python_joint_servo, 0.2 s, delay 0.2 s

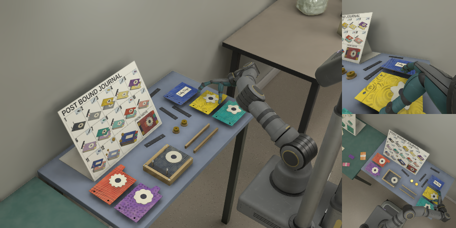R joints 8 69 -62 72 114 97 -61, 552 -195 41, 6 70 -71, 100 0 7, 81, tips 13 -15 100, 17 94 100, 3 98 99. Torso joints 457. Base. Camera -220 1197 1264, 44 -63 -64, -80 -60 4
arm.servo_j([0.134, 1.208, -1.084, 1.251, 1.985, 1.689, -1.061])
arm.gripper.move(0.081)
arm.move_thumb(0.013, -0.015, 0.100)
arm.move_index(0.017, 0.094, 0.100)
arm.move_middle(0.003, 0.098, 0.099)
torso.move(0.457)
base.move(0.000, 0.000, 0.000)

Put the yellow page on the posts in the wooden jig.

arm.servo_j([0.141, 1.234, -1.062, 1.250, 1.994, 1.674, -1.088])
arm.move_thumb(0.013, -0.023, 0.096)
arm.move_index(0.018, 0.101, 0.096)
arm.move_middle(0.003, 0.102, 0.098)
